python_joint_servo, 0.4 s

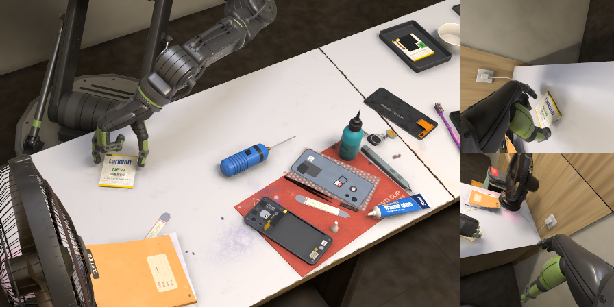R joints 108 14 -80 108 -106 100 -89, 425 28 303, 0 0 -100, 100 0 0, 96, tips 15 -12 123, 21 106 124, 4 106 125, -13 107 122, -28 104 102. L joints 23 48 -20 98 74 -63 -71, 517 282 28, 46 10 -89, -20 98 0, 48, tips 15 -4 124, 15 -90 125, 6 -44 74, -10 -40 66, -22 -39 60. Torso joints 352. Camera 1325 641 1065, -65 -11 -76, -24 97 6
right.servo_j([1.892, 0.247, -1.394, 1.883, -1.845, 1.753, -1.558])
right.gripper.move(0.096)
right.move_thumb(0.015, -0.012, 0.123)
right.move_index(0.021, 0.106, 0.124)
right.move_middle(0.004, 0.106, 0.125)
right.move_ring(-0.013, 0.107, 0.122)
right.move_little(-0.028, 0.104, 0.102)
left.servo_j([0.404, 0.839, -0.350, 1.713, 1.287, -1.096, -1.241])
left.gripper.move(0.048)
left.move_thumb(0.015, -0.004, 0.124)
left.move_index(0.015, -0.090, 0.125)
left.move_middle(0.006, -0.044, 0.074)
left.move_ring(-0.010, -0.040, 0.066)
left.move_little(-0.022, -0.039, 0.060)
torso.move(0.352)

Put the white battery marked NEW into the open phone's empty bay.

right.servo_j([1.892, 0.246, -1.394, 1.882, -1.845, 1.753, -1.559])
left.servo_j([0.380, 0.826, -0.358, 1.689, 1.280, -1.064, -1.270])
left.move_middle(0.006, -0.044, 0.075)
left.move_little(-0.021, -0.039, 0.060)
